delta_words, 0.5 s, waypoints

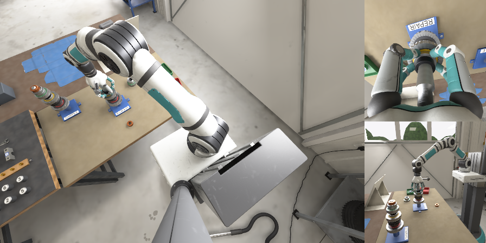R -456 671 479, 0 100 0, -85 0 52, 43, tips 0 -30 145, 28 -9 145, 17 25 145, -17 24 145, -29 -8 145. Base. Camera 1644, 0 92 38, 100 0 0

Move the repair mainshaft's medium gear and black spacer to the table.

R right 1 up 41 away 1 tipaway 0 close 15t500535476i455515462m474460462r527462462l545511463 B500500500
